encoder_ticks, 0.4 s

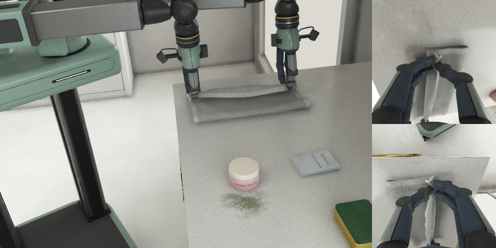R joints -63 90 228 6 -89 -94, 327 422 42, -8 6 -100, -92 39 9, 0, tips 0 -8 146, 12 7 147, -12 7 147. L joints 54 90 188 11 -88 102, 445 648 43, 17 -8 -98, 90 -38 19, 0, tips 0 9 146, 12 -6 146, -12 -6 147. Torso joints 683. Camera 1273 -81 641, -75 37 -55, 49 86 -9
1334,3075,228,2111,1033,974,0,0,-8,146,12,7,147,-12,7,147,2668,3074,188,2168,1047,3213,0,0,9,146,12,-6,146,-12,-6,147,683

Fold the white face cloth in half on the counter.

1331,3067,228,2114,1039,977,0,0,19,131,12,-12,137,-12,-12,137,2674,3063,187,2176,1057,3206,0,0,-17,131,12,12,137,-12,14,136,683
